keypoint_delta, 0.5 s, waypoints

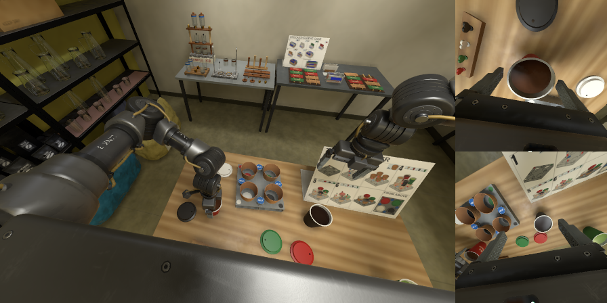R 387 466 270, 0 100 0, 93 0 -36, 106. L -68 669 227, 0 100 0, 5 0 100, 108. Base. Camera 777, 0 80 61, 100 0 0

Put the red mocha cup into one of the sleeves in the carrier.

R500500500 L500500500499500473502500527 B500500500
